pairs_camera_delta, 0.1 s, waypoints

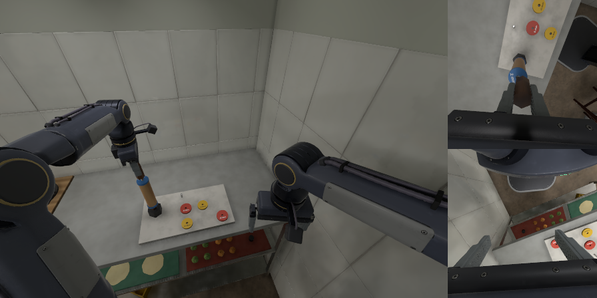R 132 204 450, 0 79 62, -100 -5 6, 110. L -307 74 623, 0 79 61, 40 56 -72, 24. Base. Camera 1559, 0 -79 -62

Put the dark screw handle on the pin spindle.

R: position x=+0 y=+0 z=-1 rotation rx=+0.1 ry=+0.0 rz=+0.0 | L: position x=-5 y=-4 z=+8 rotation rx=+0.1 ry=-1.7 rz=-0.7 grip=-24 | base forward=-1 left=+0 turn_left=+0.0
